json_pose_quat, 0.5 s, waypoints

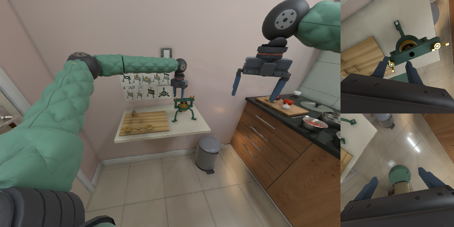R 617 -81 362, 0 0 -100, 0 -100 0, 110. L 871 294 180, -1 0 -100, -9 -100 0, 48. Camera 145 37 534, 76 34 -55, 41 -91 0
{"right": {"position": [0.617, -0.081, 0.362], "rotation": [0.001, 1.000, -0.001, -0.001], "gripper": 0.110}, "left": {"position": [0.871, 0.294, 0.180], "rotation": [0.001, -0.999, 0.046, 0.003], "gripper": 0.048}}

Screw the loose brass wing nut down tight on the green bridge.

{"right": {"position": [0.616, -0.081, 0.362], "rotation": [0.001, 1.000, -0.001, 0.000]}, "left": {"position": [0.858, 0.307, 0.178], "rotation": [0.002, -0.999, 0.046, 0.001], "gripper": 0.030}}
